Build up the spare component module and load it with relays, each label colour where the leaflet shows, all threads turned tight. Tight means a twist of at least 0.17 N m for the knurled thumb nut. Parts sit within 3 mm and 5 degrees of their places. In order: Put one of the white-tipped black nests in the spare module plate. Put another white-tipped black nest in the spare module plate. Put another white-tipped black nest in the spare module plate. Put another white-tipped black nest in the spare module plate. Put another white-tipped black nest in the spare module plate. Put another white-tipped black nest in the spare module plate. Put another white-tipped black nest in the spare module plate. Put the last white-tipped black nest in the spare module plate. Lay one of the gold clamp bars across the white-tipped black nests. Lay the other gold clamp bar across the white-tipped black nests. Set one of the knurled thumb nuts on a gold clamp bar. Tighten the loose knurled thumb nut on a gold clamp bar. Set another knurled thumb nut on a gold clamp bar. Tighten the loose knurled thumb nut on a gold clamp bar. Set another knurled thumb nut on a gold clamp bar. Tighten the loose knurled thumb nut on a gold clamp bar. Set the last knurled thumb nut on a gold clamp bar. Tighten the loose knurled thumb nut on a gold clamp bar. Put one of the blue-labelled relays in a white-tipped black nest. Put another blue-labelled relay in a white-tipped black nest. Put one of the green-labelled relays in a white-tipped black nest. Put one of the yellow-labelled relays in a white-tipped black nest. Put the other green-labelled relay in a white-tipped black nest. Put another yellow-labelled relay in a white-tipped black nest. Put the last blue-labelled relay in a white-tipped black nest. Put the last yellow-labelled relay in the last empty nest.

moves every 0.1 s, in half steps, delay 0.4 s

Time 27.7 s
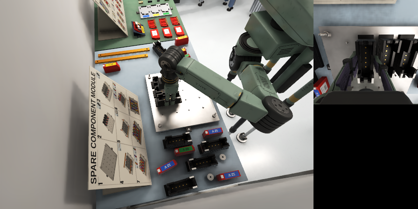C561 R508665348500600500483500598039e585622305

hold
hold
R500502500500500500510
R500500500500500500505
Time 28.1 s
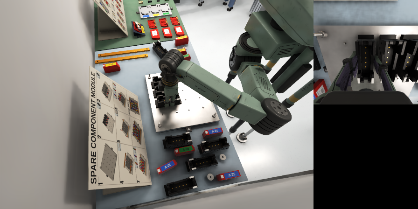C561 R508668349500600500482500598039e585623304

hold
hold
hold
hold
hold
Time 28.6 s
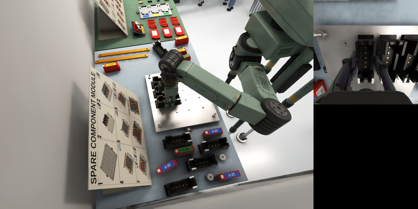C561 R508668349500600500482500598044e585623304

R502470501
R501440496500496500540
R504428480500482500540
R507438462500464500540
R509464442500446500540e538468507
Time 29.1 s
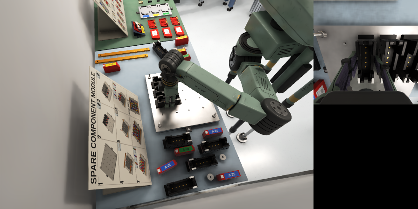C561 R508668349500600500482500598044e585623304

R512492431500434500540e547478503
R513506427500430500540e545486503
R512508424500428500540
R512508424498430499532
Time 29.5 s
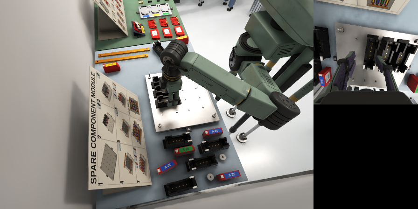C561 R509654343500600500464500593061e588617306

R513508427498432499500
R513508427500430500500
R513508427500430500500e521514494
R513512429498432499500e515520492
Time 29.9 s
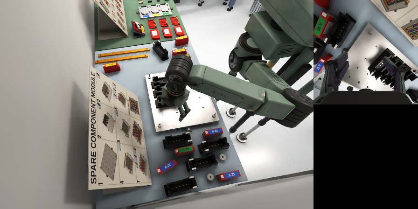C561 R512654326500600501421500561096e597613307

R512522431498434501500
R508534452498454501500
R504542474500476500500
R501530490500492500500
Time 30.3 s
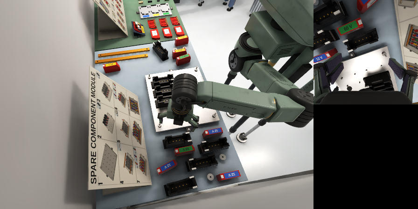C561 R515656310500600501401500512115e603613307

hold
hold
hold
hold
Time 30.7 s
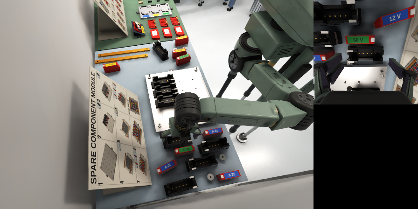C561 R517664301500600501402500483115e606616306

R501522502
R501546502500498500500
R500554500
R500542500
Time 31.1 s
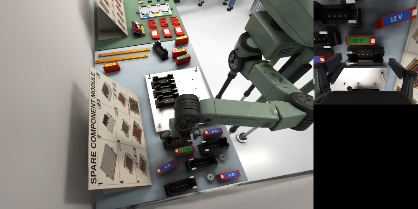C561 R517664301500600500402500483115e606617306

R500524500
hold
hold
R499500502500500500481
